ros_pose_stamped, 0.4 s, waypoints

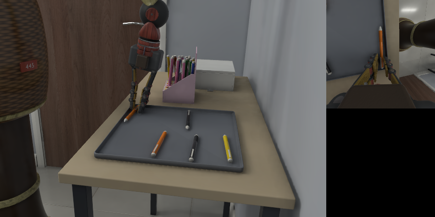R 467 162 29, -18 -4 -98, -97 -17 18, 18. Base. Camera 893 -656 347, -36 87 -34, 92 39 2
pose: {position: {x: 0.4670, y: 0.1620, z: 0.0292}, orientation: {x: 0.764, y: -0.639, z: -0.056, w: 0.071}}
gripper: {position: 0.0176}
base: {forward: 0.0000, left: 0.0000, turn_left: 0.000}

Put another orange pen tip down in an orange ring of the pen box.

pose: {position: {x: 0.4671, y: 0.1618, z: 0.0272}, orientation: {x: 0.767, y: -0.641, z: -0.016, w: 0.023}}
base: {forward: -0.0002, left: 0.0001, turn_left: 0.000}
